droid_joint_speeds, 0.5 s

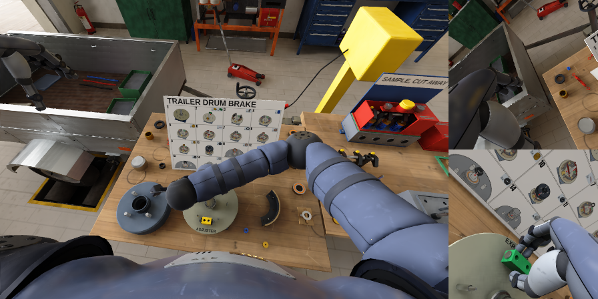R joints 65 -6 -106 106 34 -115 107, 348 65 932, 0 -29 -96, 100 -4 1, 27, tips 15 26 124, 24 68 125, 7 68 126, -10 40 65, -21 39 59. L joints 18 82 17 118 82 -93 25, 430 424 1255, 0 0 -100, -100 0 0, 96, tips 15 12 123, 21 -106 124, 4 -106 125, -13 -107 122, -28 -104 102. Torso joints 801. Base. Head 4 56. Camera 121 6 1500, 56 4 -83, 7 -100 0

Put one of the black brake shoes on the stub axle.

[0.43, 0.05, 0.11, 0.30, 0.42, 0.02, 0.04, 0.56, 0.000, -0.015, 0.002, 0.000, 0.016, 0.002, 0.000, 0.014, 0.000, 0.000, 0.000, 0.000, 0.000, 0.000, 0.000, 0.00, 0.00, -0.01, 0.01, 0.00, 0.00, 0.01, 0.00, 0.000, 0.000, 0.000, 0.000, 0.000, 0.000, 0.000, 0.000, 0.000, 0.000, 0.000, 0.000, 0.000, 0.000, 0.000, 0.001, 0.000, 0.000, 0.000, 0.00, 0.00]
